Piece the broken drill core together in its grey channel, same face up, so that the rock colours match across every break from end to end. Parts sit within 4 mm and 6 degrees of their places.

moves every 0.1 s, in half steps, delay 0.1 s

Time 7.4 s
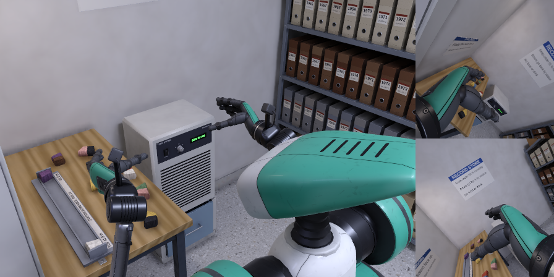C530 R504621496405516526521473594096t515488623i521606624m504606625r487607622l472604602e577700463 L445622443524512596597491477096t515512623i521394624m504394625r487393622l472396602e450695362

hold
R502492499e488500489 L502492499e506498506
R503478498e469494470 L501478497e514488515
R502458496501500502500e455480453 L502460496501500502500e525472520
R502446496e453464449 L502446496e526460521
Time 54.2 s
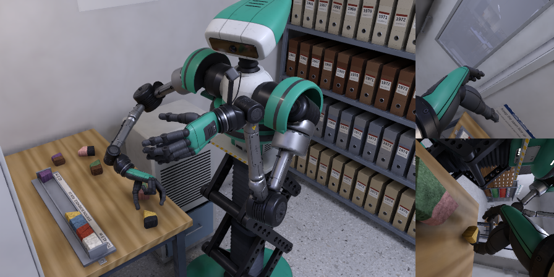C530 R445716508518571432598488513068t515505625i524588625m506589626r490540566l479539559e436659610 L468600434403513520519491598096t515512623i521394624m504394625r487393622l472396602e539675456

hold
R501500497
R500508488
R498516478501502502500t500502500i500498500m500497500
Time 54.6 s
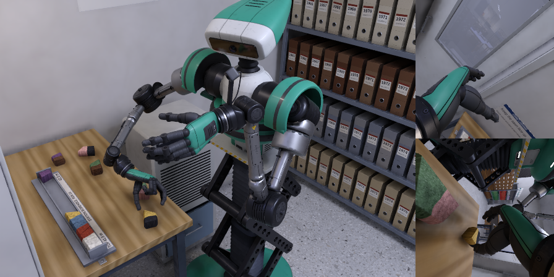C530 R445717507519571432598489515068t515505625i524588625m506589626r490540566l479539559e436660608 L468600434403513520519491598096t515512623i521394624m504394625r487393622l472396602e539675456

R500524471500502504500t500504500m500498499
R501528468t500510500i500495500m500495499r500500498l500500498
R503528475t500503500m500496500r500500501l500500501
R503524479t500506500i500492500m500491500r500500501l500500501
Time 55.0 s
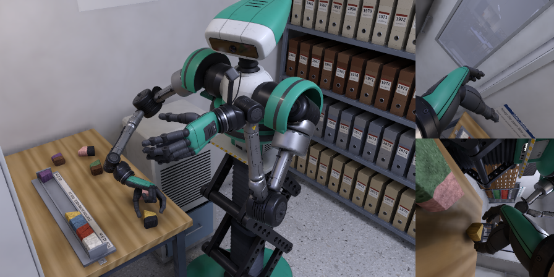C530 R445722501517572432598490515057t515512625i524583625m506584625r490540565l478539558e436664603 L468600434403513520519491598096t515512623i521394624m504394625r487393622l472396602e539675456

R502516489t500509500i500488500m500488500r500500501
R501510494t500510500i500488500m500488500
Rt500510500i500488500m500488500
R500502500t501504499i500498499m500499499
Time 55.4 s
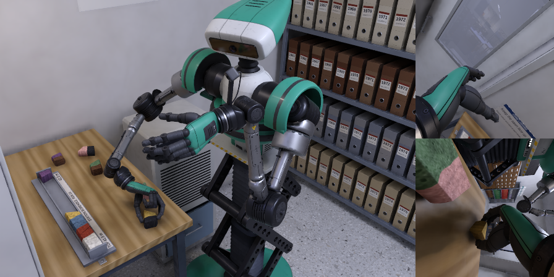C530 R446724500517572432598490514043t514516625i524574626m506573626r490540566l478539560e437665601 L468600434403513520519491598096t515512623i521394624m504394625r487393622l472396602e539675456

Rt502514497i499495498m500497498r500500497l501500498
Rt502523495i499492498m500493497
Rt503524495i499489498m500491497r500500497l501500497
R501494502t503524495i499487498m500489497r500500497l501500497
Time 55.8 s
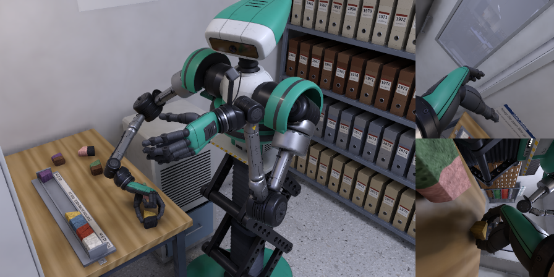C530 R446725500517572432598490514042t515518624i524575625m506574625r490540563l479539558e437665601 L468600434403513520519491598096t515512623i521394624m504394625r487393622l472396602e539675456

R501480502r500500497
R498458501500502500500r500500497l500500498
R496436500500508500500r500500497l500500498
R488434503500518500500e490466533
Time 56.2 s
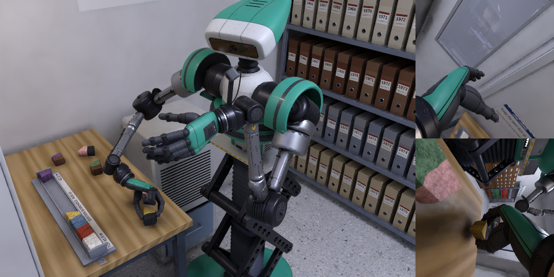C530 R445718500515572432599490512041t516517624i524574626m506573625r490540560l479539555e436663603 L468600434403513520519491598096t515512623i521394624m504394625r487393622l472396602e539675456

R477448505500528500500r500501497l500501498e494466542
R468468506499536498500e500472545
R467482505499540498500
R467488505499542498500r499501499l500501498
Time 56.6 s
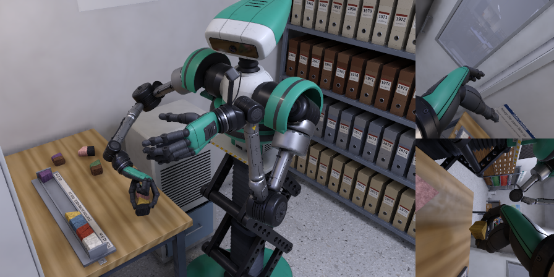C530 R439710501500572430599490490041t516517624i524574626m506573625r490541557l479540553e436657612 L468600434403513520519491598096t515512623i521394624m504394625r487393622l472396602e539675456

R467492505498542501500
R467496505498542501500
R466496503500542500500t501524494r500502499
R466496503500542500500
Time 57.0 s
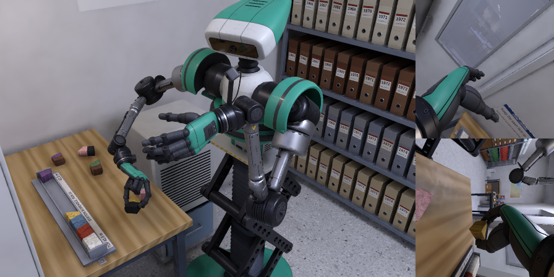C530 R431709502480571433592490461041t516517624i524574626m506573625r490542556l478541551e437653619 L468600434403513520519491598096t515512623i521394624m504394625r487393622l472396602e539675456

R466496503500540500500
R466498503500540500500
R464498504500542500500
R466498503501540502500
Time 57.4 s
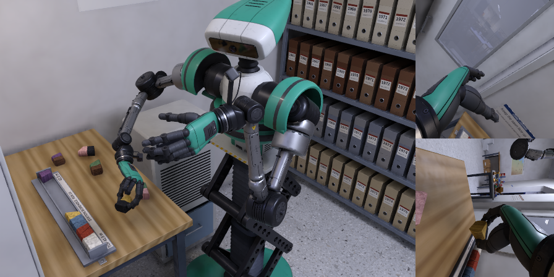C530 R423709503462571442577490437041t516518624i524574626m506573625r490543556l478541551e438649622 L468600434403513520519491598096t515512623i521394624m504394625r487393622l472396602e539675456

R469498503500538500500
R469498501500536500500
R471498500500536500500
R468498499498536501500e523540506
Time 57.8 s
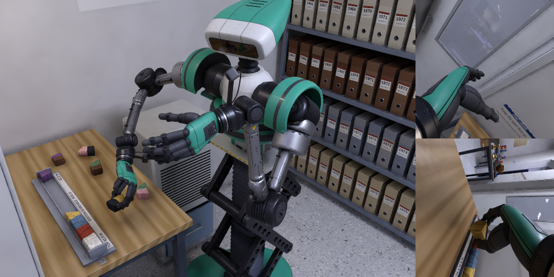C530 R417708503448571452560490420041t516518624i524574626m506573625r490543556l478541551e437647623 L468600434403513520519491598096t515512623i521394624m504394625r487393622l472396602e539675456

R465498501498540501500
R462498503498542501500
R459496503501544502500
R456498502501544502500
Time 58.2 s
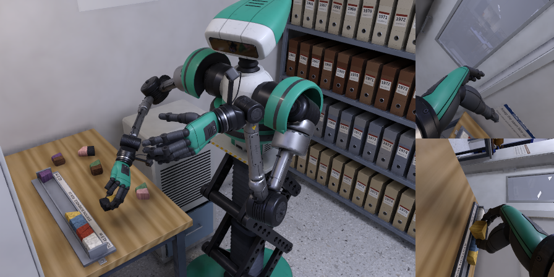C530 R410708504438571467537489408041t516518624i524574626m506573625r490543556l478541551e444659623 L468600434403513520519491598096t515512623i521394624m504394625r487393622l472396602e539675456

R458500501501544502500
R459502503498544501500
R460500504498544501500
R461500502500544500500
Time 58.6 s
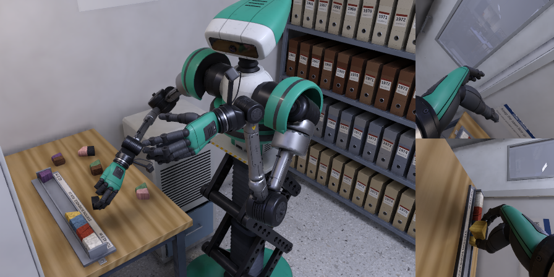C530 R401709505431571486508489401041t516518624i524574626m506573625r490543556l478541551e451672617 L468600434403513520519491598096t515512623i521394624m504394625r487393622l472396602e539675456

R461500502501542502500
R460502500501542502500
R461502502501542502500
R461502499500542500500
